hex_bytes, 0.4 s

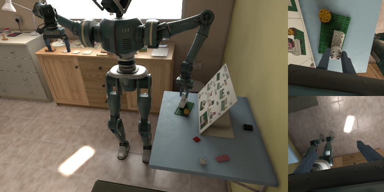R -510 415 1076, 0 100 0, -98 0 20, 110. L 233 763 1065, 0 100 0, -88 -1 47, 29. Base. Camera 862, -3 58 81, 100 4 0

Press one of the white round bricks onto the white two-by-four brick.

8008008008008008000008217EC84A81881F7E4FFF800800800
